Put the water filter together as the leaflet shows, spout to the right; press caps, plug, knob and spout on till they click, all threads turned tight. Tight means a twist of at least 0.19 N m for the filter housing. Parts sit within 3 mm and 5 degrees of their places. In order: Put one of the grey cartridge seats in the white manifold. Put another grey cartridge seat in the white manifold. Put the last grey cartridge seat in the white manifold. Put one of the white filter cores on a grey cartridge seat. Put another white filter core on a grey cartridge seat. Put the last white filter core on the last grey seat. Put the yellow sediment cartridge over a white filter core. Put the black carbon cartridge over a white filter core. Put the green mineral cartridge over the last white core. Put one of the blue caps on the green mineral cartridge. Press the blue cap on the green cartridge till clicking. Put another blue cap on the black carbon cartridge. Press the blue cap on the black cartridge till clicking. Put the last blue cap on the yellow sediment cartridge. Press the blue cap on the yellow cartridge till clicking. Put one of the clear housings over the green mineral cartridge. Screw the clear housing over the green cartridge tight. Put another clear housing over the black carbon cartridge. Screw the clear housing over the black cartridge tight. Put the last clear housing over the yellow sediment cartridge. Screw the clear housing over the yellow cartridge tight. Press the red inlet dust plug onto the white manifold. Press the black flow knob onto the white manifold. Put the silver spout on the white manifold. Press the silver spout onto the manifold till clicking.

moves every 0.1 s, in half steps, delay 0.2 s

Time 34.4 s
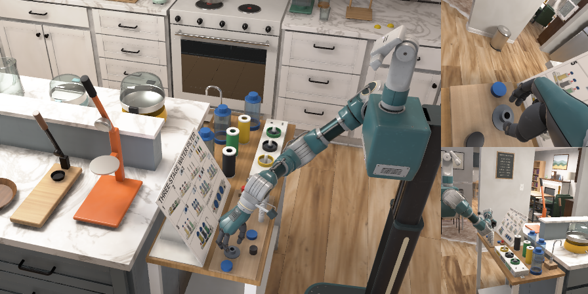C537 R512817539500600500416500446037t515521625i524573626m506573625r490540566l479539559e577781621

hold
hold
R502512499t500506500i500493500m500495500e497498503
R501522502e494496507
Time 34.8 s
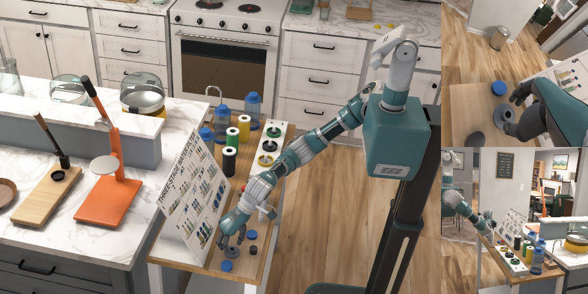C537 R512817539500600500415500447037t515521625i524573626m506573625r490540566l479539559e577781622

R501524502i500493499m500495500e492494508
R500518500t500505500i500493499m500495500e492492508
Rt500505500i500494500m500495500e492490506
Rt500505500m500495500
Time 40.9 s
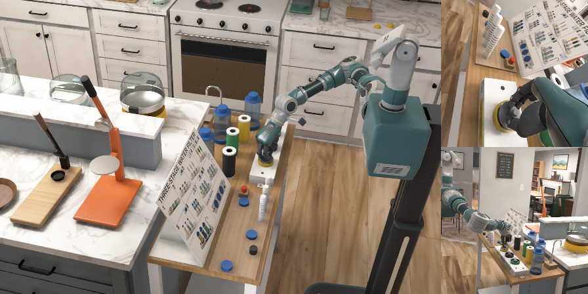C537 R550809653499600500428500431014t514532624i523558625m506564625r490543555l478542551e636739706

R501510497i499496499m500489495
R501510497
R501510497
R503510497
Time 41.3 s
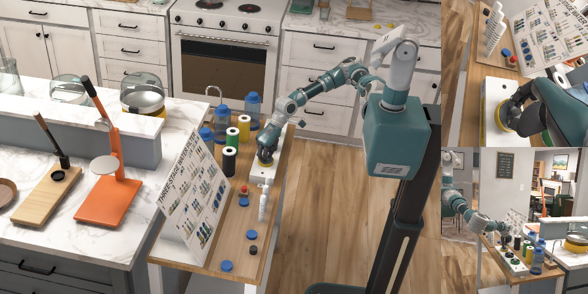C537 R550812653499600500428500431014t514532624i523558625m506564625r490543555l478542551e636740706

R503508497
hold
hold
Rt500514496
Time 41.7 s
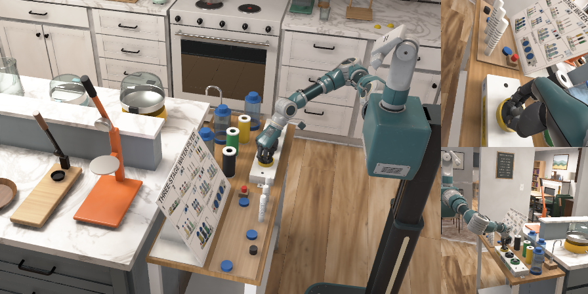C537 R550814653499600500428500431014t514532624i523558625m506564625r490543555l478542551e636741706

Rt500507498i500498499m500495498
Rt500499500i500501500m500500501
Rm500501500
R501498497t500499500i500502500m500501500
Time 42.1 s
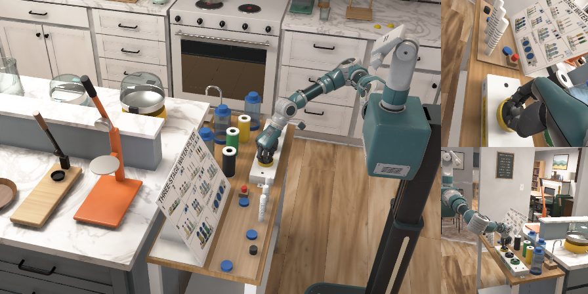C537 R550814653499600500428499431014t514532624i523558625m506564625r490543555l478542551e636741706

R501488497t500498500i500502500m500502499
R501474497t500497500i500504500m500503500
R501458497t501491500i500511500m500509500r500499502l500499501
R500448496i500511500m500508500r500498506l501497503
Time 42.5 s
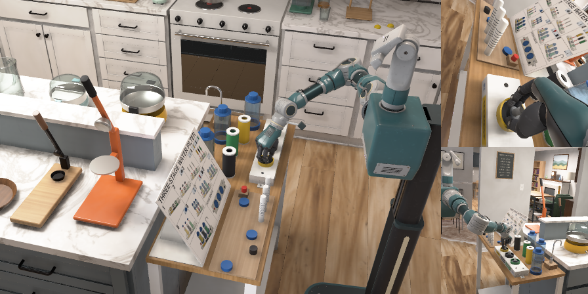C537 R550813653499600500428500431019t514530624i524561625m506566625r490543555l478542551e636741706

R500442489m500504500r500498504l501498506
R500442474r500499507l501499504
R494450441i500501500r500499505l500500502
R489462411r500499505l500500502
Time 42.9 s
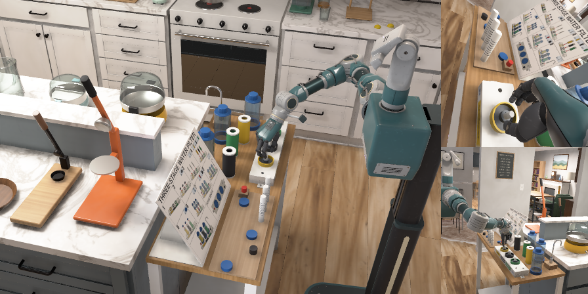C537 R550804653499600500428500431037t515521624i524572625m506574625r490541560l478540554e637737707

R485468391r500500502e438552483
R486470388e429554477
R488472387l500500502e421556469
R488474387e414558459
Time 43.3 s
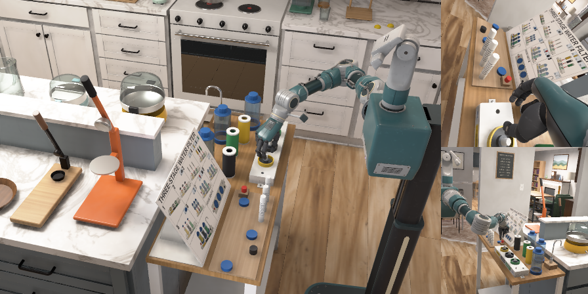C537 R548796638499600500428500431037t515521624i524573625m506574625r490540566l478540557e629743705

R487476386l501500501
R487476386
R487480386l501499501
R487482386
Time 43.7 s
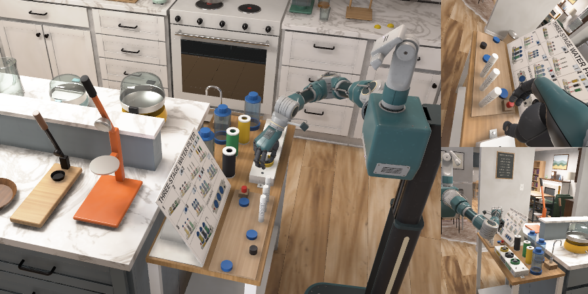C537 R545790616500600500428500431038t515521624i524573625m506574625r490540566l478540559e611755697

R487484386
R487486390500500500500
R490500406
R492516427
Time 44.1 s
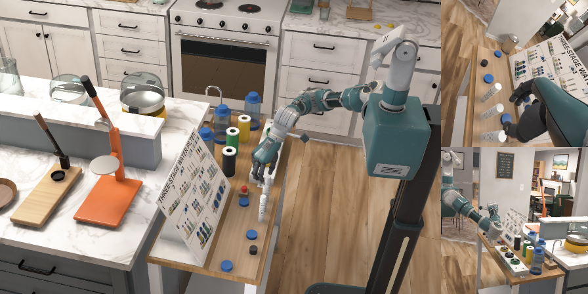C537 R541787590500600500428500431038t515521624i524573625m506574625r490540566l479539560e588765676

R497524458
R502526484
R504516498
hold
